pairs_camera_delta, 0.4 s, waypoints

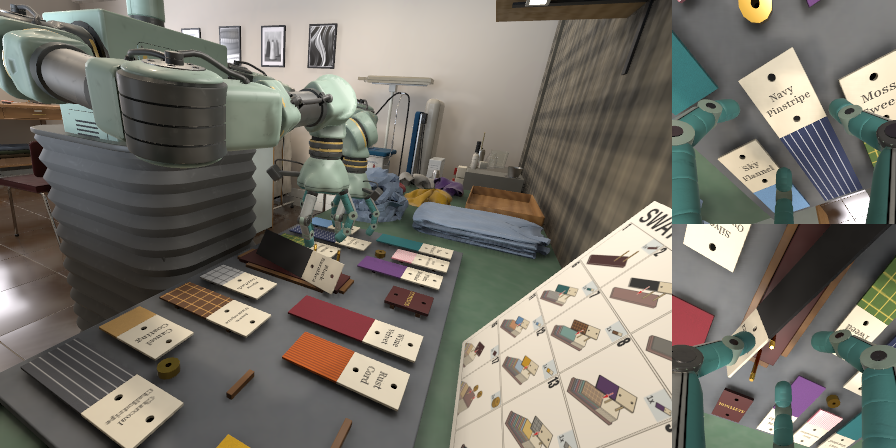R -32 20 614, -8 94 33, 44 -27 86, 60, tips 0 -38 146, 33 18 146, -33 18 146. L 31 13 802, -8 94 33, -44 27 -86, 92, tips 0 55 147, 47 -27 147, -47 -27 147. Base. Camera 330, 8 -94 -34

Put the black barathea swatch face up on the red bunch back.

R: position x=+0 y=+2 z=+2 rotation rx=+0.2 ry=+0.0 rz=-0.1 grip=-5 thumb thumb_x=+0 thumb_y=-1 thumb_z=+0 index index_x=+1 index_y=+1 index_z=+0 middle middle_x=-1 middle_y=+1 middle_z=+0 | L: position x=-1 y=-2 z=-2 rotation rx=+0.1 ry=+0.0 rz=-0.1 grip=-2 thumb thumb_x=+0 thumb_y=-4 thumb_z=+0 index index_x=-3 index_y=+2 index_z=+0 middle middle_x=+3 middle_y=+2 middle_z=+0 | base forward=+0 left=+0 turn_left=+0.0
